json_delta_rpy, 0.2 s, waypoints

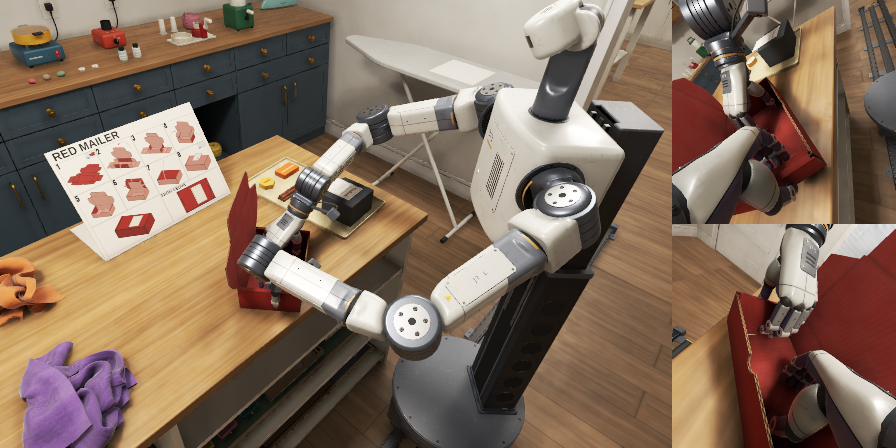R 594 -14 838, 0 0 -100, 74 67 0, 49, tips 15 16 125, 22 80 125, 4 80 125, -12 80 122, -28 82 110. L 600 127 857, 1 11 -99, 6 99 11, 31, tips 15 -26 123, 21 -73 125, 4 -72 125, -12 -71 121, -28 -70 109. Base. Camera 512 856 1683, -4 -77 -63, -100 1 5

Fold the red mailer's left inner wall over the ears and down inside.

{"right": {"position": {"x": -2.5, "y": -2.8, "z": -13.6}, "rotation": {"roll": 0.1, "pitch": 0.0, "yaw": 0.0}, "grip": 0.60, "thumb": {"thumb_x": 2.1, "thumb_y": -7.5, "thumb_z": 0.8}, "index": {"index_x": -0.1, "index_y": 0.9, "index_z": 0.0}, "middle": {"middle_x": 0.0, "middle_y": 0.4, "middle_z": 0.1}, "ring": {"ring_x": 0.0, "ring_y": 0.2, "ring_z": 0.0}, "little": {"little_x": 0.1, "little_y": 0.0, "little_z": 0.0}}, "left": {"position": {"x": 1.4, "y": -0.7, "z": -2.9}, "rotation": {"roll": 2.8, "pitch": -0.2, "yaw": 0.0}, "grip": 0.28, "thumb": {"thumb_x": 0.3, "thumb_y": -3.1, "thumb_z": -0.5}, "index": {"index_x": 0.0, "index_y": 0.3, "index_z": -0.1}, "middle": {"middle_x": 0.0, "middle_y": 1.1, "middle_z": -0.4}, "ring": {"ring_x": 0.0, "ring_y": -0.1, "ring_z": 0.0}, "little": {"little_x": 0.0, "little_y": -0.2, "little_z": 0.0}}, "base": {"forward": 0.0, "left": 0.1, "turn_left": 0.0}}
